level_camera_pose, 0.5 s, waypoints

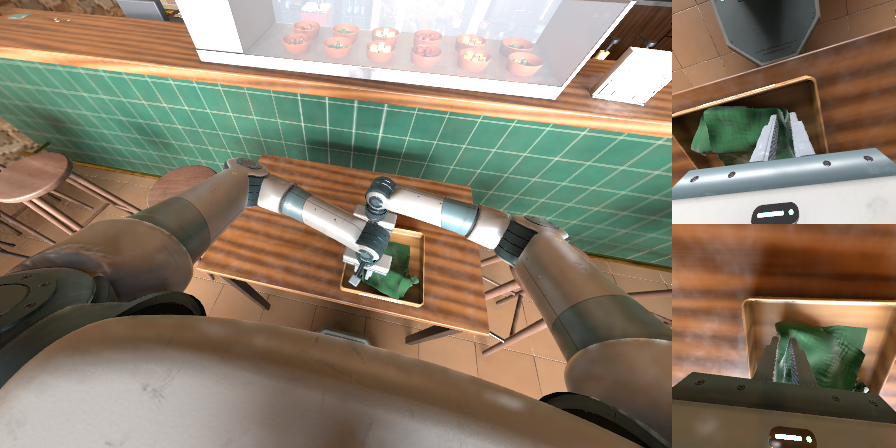R 117 730 383, -2 100 -5, 94 0 -33, 22. L 89 730 260, 2 100 5, -94 0 33, 22. Base. Camera 1543, 0 85 53, 100 0 0
R529683346498600495594500467022 L522683315502600505406500533022 B500500500

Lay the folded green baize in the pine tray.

R527675346498600495594500467056 L520675316502600505406500534056
